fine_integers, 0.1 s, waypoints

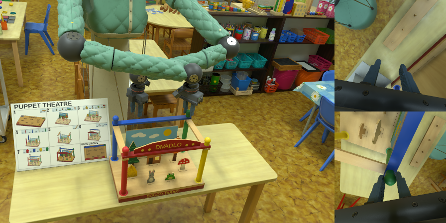R 727 201 267, -6 11 -99, -86 -51 -1, 26. L 556 -2 182, 0 0 -100, 90 43 0, 43. Camera 1790 -391 1006, -77 35 -53, 35 93 11
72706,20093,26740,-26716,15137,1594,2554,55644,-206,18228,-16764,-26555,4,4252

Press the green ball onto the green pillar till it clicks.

72592,20130,25275,-26752,15160,1609,40,55746,-129,18186,-16749,-26544,-10,4252
